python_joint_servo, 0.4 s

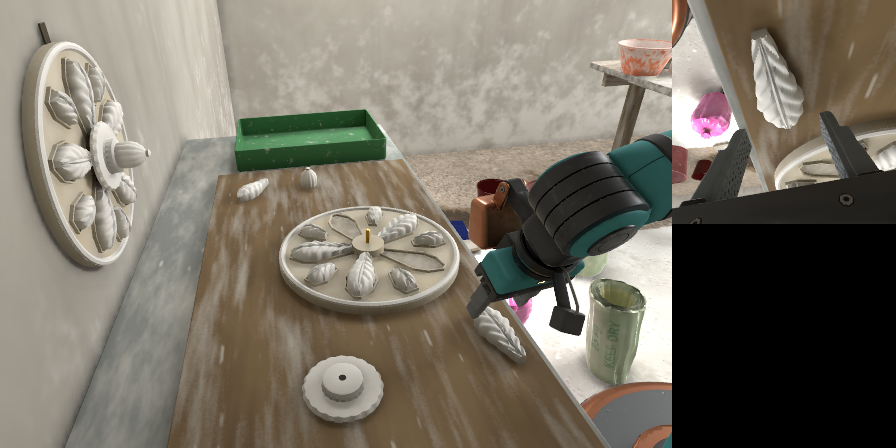R joints -12 -16 122 -27 72 91, 500 -9 64, 14 -42 -90, 95 32 0, 63. Camera 700 495 488, 3 -86 -50, -100 -2 -4
arm.servo_j([-0.202, -0.287, 2.137, -0.476, 1.264, 1.590])
arm.gripper.move(0.063)

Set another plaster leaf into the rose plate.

arm.servo_j([-0.201, -0.276, 2.178, -0.483, 1.218, 1.614])
